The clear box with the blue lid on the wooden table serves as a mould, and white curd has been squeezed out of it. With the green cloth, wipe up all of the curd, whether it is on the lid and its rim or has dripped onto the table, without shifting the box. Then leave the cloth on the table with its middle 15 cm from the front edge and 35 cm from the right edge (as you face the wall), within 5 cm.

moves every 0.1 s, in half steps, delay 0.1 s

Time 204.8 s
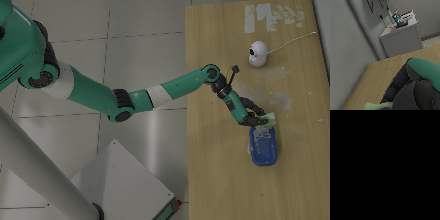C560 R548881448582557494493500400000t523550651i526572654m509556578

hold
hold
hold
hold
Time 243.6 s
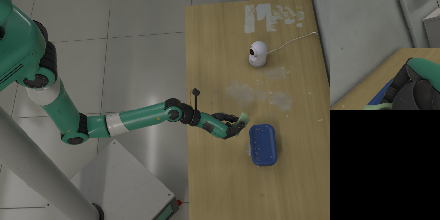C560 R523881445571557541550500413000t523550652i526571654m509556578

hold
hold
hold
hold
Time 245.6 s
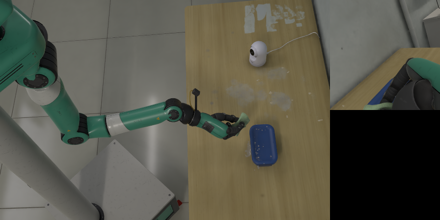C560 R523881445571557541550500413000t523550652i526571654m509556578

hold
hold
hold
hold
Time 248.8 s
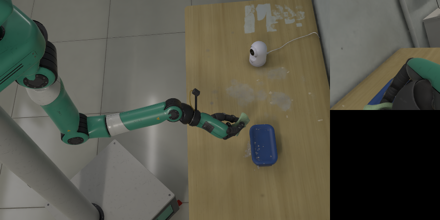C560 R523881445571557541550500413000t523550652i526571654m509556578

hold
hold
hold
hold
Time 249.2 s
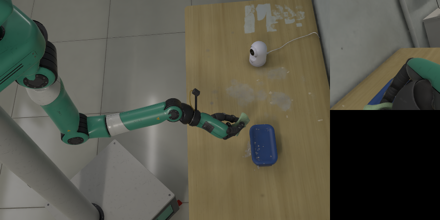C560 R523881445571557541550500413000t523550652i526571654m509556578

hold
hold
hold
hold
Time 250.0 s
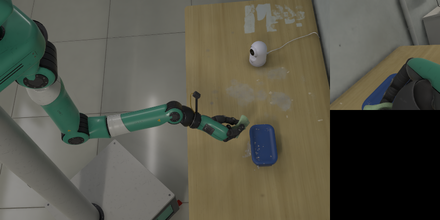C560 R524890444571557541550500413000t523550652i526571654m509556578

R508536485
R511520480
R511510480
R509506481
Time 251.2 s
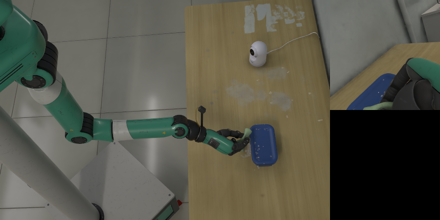C560 R528895434571557541550500413000t523550652i526571654m509556578

R501500489
R501498489
R499498490
R499500490
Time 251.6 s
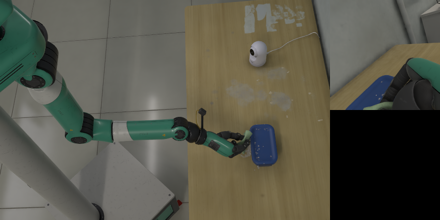C560 R528895431571557541550500413000t523550652i526571654m509556578

R501500489
R501500489
R501500489
R499500490
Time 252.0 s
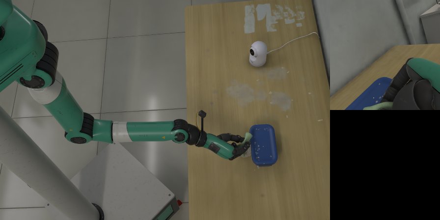C560 R528895429571557541550500413000t523550652i526571654m509556578

R499498490
R501498489
R501500489
R501500489
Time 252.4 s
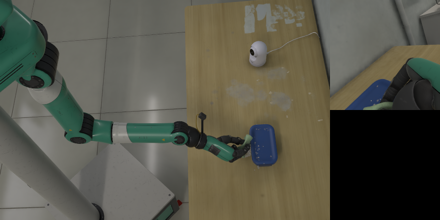C560 R528895426571557541550500413000t523550652i526571654m509556578

R499500490
R501500489
R501500489
R501498489
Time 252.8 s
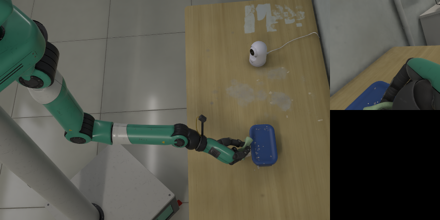C560 R528895424571557541550500413000t523550652i526571654m509556578

R499498490
R499500490
R501500489
R501500489
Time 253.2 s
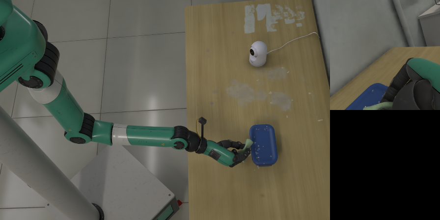C560 R528895422571557541550500413000t523550652i526571654m509556578

R501500489
R501500489
R501498489
R498498488
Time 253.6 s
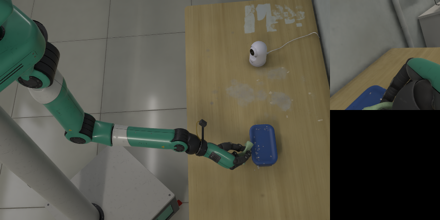C560 R528895419571557541550500413000t523550652i526571654m509556578

R498500486
R497500482
R491500478
R484500476
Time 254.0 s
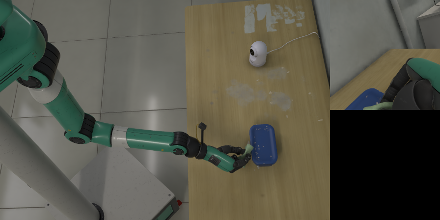C560 R526895415571557541550500413000t523550652i526571654m509556578

R482502474
R482502476
R489500485
hold
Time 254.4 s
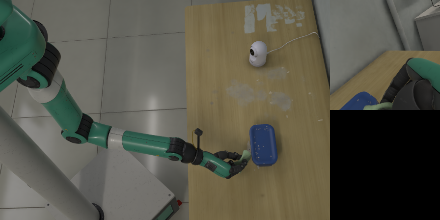C560 R523895411571557541550500413000t523550652i526571654m509556578

hold
hold
hold
R500500500
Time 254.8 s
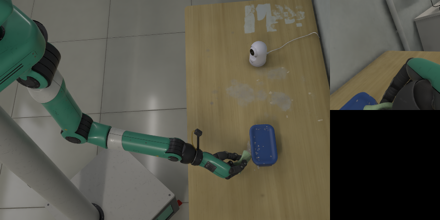C560 R523895411571557541550500413000t523550652i526571654m509556578

hold
hold
hold
hold
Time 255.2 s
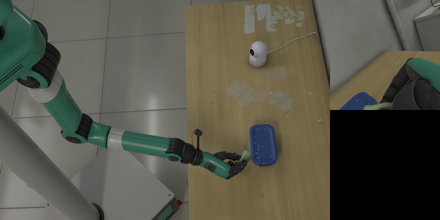C560 R523895411571557541550500413000t523550652i526571654m509556578

hold
hold
hold
hold
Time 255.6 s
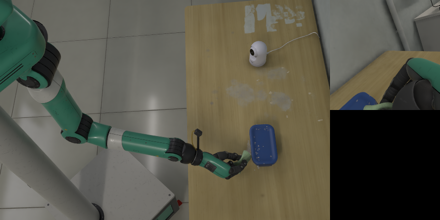C560 R523895411571557541550500413000t523550652i526571654m509556578

hold
hold
hold
hold
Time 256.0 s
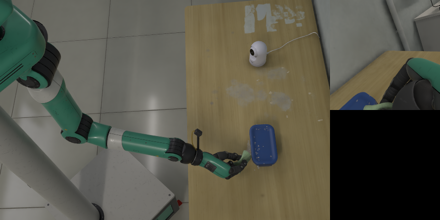C560 R523895411571557541550500413000t523550652i526571654m509556578

hold
hold
hold
hold
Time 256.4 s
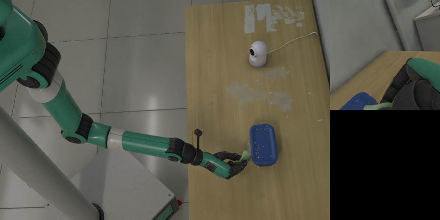C560 R523895411571557541550500413000t523550652i526571654m509556578

hold
hold
hold
hold
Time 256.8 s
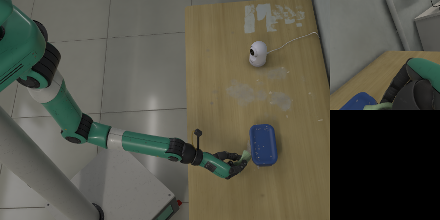C560 R523895411571557541550500413000t523550652i526571654m509556578

hold
hold
hold
hold
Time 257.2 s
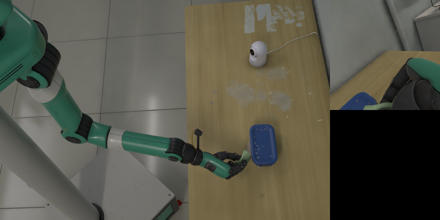C560 R523895411571557541550500413000t523550652i526571654m509556578

hold
hold
hold
hold
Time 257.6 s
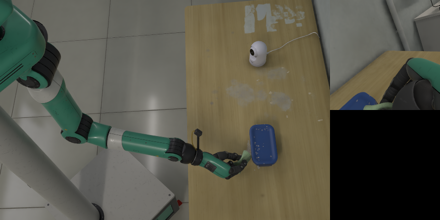C560 R523895411571557541550500413000t523550652i526571654m509556578

R499504498500510500500
R501508498500522500500
R503510497500528500500
R505508496500532500500
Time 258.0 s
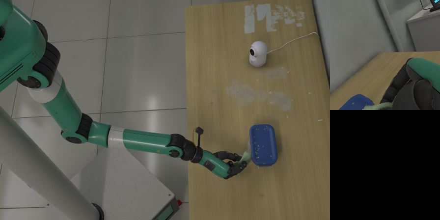C560 R524897410576557531537500407000t523550652i526571654m509556578

R505508496500534500500
R506512498500536500500
R509520503500532500500
R512528513498522501500t502522491
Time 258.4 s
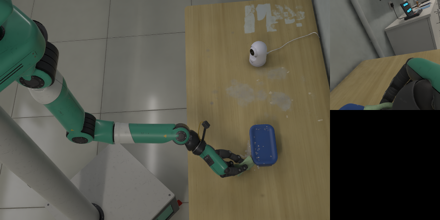C560 R525900409581557511513500401000t523550651i526572654m509556578

R512534519498514501500
R511532522500506500500i502476490
R509526522
R504520522
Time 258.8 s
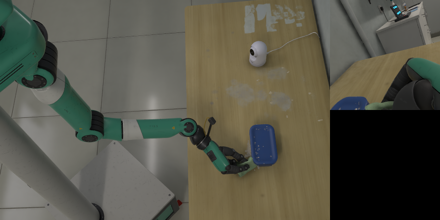C560 R528907414582557505507500400000t521551651i524572654m509556578

R506514519
R505512517
R503512518
R501510516
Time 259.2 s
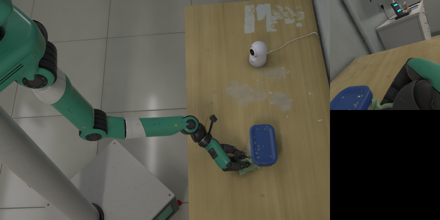C560 R529910418582557505507500400000t521551651i524572654m509556578

R502508514
R502504514
R502502514
R500502513
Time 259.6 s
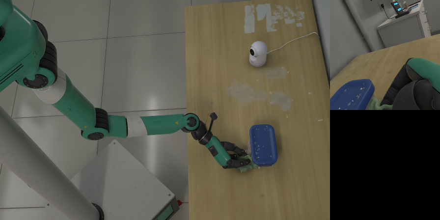C560 R529911421582557505507500400000t521551651i524572654m509556578

R499500511
R499500511
R502500512
R502500512t503522491
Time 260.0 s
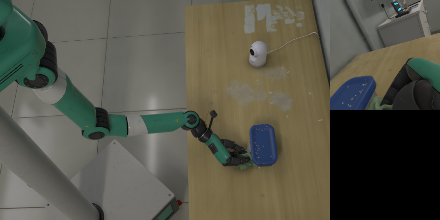C560 R529911423582557505507500400000t521551651i524572654m509556578

R500500513
R500500513
R502500512
R502500512
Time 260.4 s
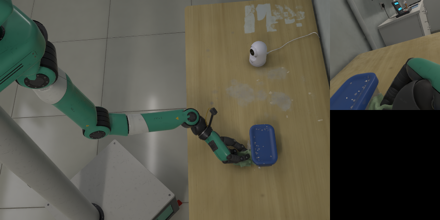C560 R529911426582557505507500400000t521551651i524572654m509556578

R500500513
R499500511
R501500510
R502500512
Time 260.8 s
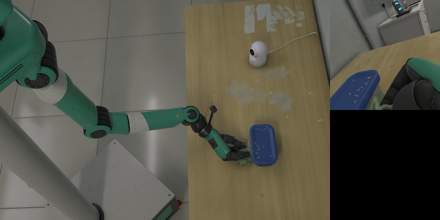C560 R529911428582557505507500400000t521551651i524572654m509556578

R500500513
R500500513
R502500512
R502500512
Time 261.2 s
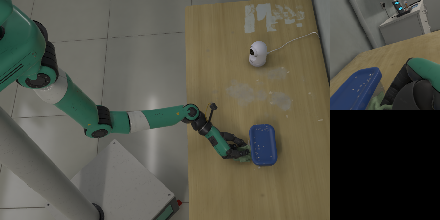C560 R530911431582557505507500400000t521551651i524572654m509556578

R499498511
R499498511
R500500513
R502500512
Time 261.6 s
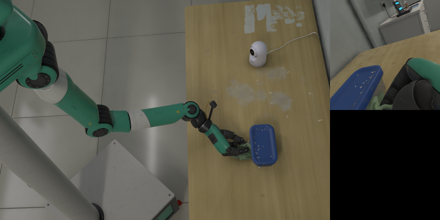C560 R530911434582557505507500400000t521551651i524572654m509556578

R502500512
R500500513
R500500513
R499500511
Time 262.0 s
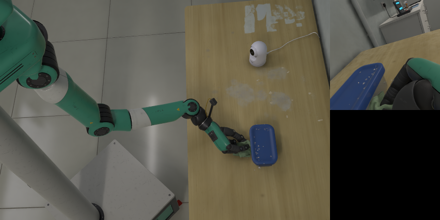C560 R530911436582557505507500400000t521551651i524572654m509556578

R499500511
R500500513
R502500512
R500500513
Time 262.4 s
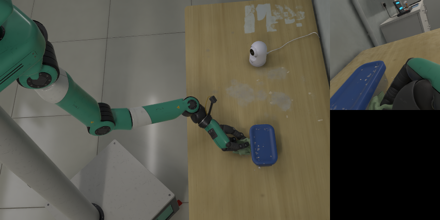C560 R530911439582557505507500400000t521551651i524572654m509556578

R500500513
R500500515
R498498515
R498498513
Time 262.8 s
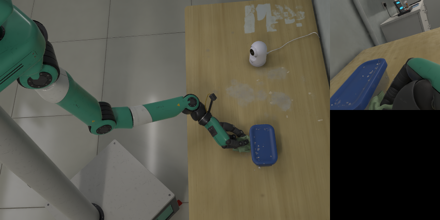C560 R529911442582557505507500400000t521551651i524572654m509556578

R498500513
R498500513
R494490514
R490474514
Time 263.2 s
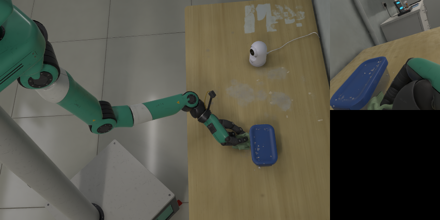C560 R529910445582557505507500400000t521551651i524572654m509556578

R485458513
R481446514
R481446514
R485450511
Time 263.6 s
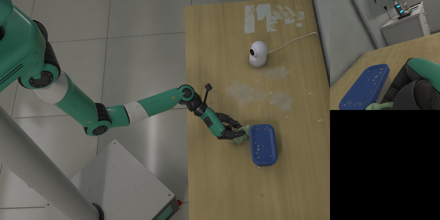C560 R525899448582557506507500400000t521551651i524572654m509556578

R488466508
R495484504
hold
hold
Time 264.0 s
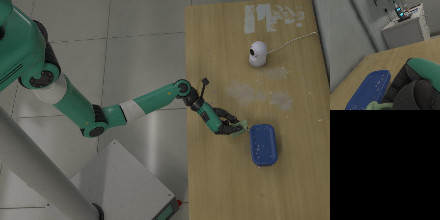C560 R523895449582557506507500400000t521551651i524572654m509556578

hold
hold
hold
hold
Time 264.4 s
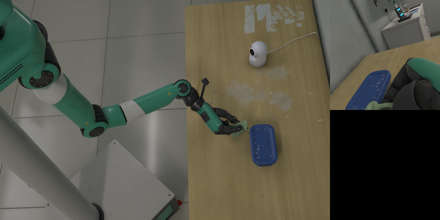C560 R523895449582557506507500400000t521551651i524572654m509556578

hold
hold
hold
hold
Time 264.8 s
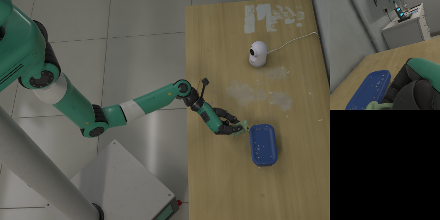C560 R523895449582557506507500400000t521551651i524572654m509556578

hold
hold
hold
hold
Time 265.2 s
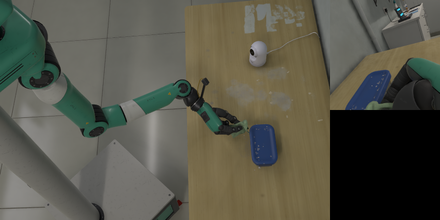C560 R523895449582557506507500400000t521551651i524572654m509556578

hold
hold
hold
hold
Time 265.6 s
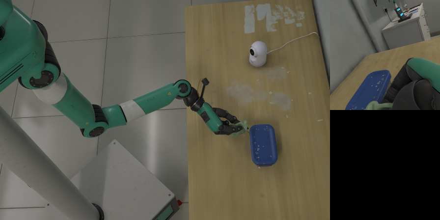C560 R523895449582557506507500400000t521551651i524572654m509556578

hold
hold
hold
hold
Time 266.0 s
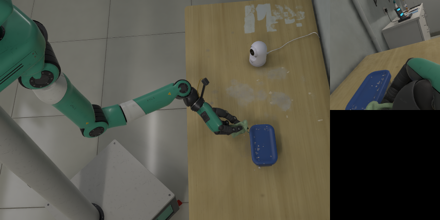C560 R523895449582557506507500400000t521551651i524572654m509556578

hold
hold
hold
hold
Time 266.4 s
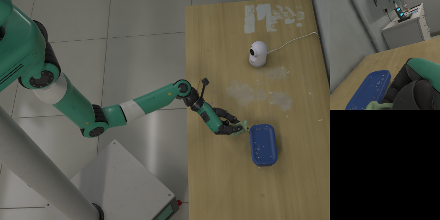C560 R523895449582557506507500400000t521551651i524572654m509556578

hold
hold
hold
hold
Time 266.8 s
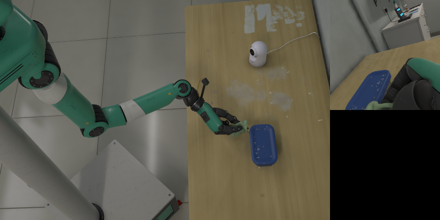C560 R523895449582557506507500400000t521551651i524572654m509556578

hold
hold
hold
hold
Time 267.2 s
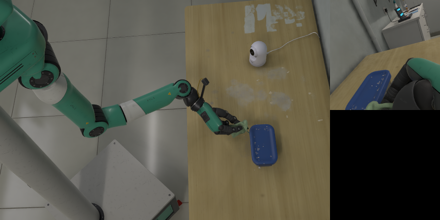C560 R523895449582557506507500400000t521551651i524572654m509556578

hold
hold
hold
hold
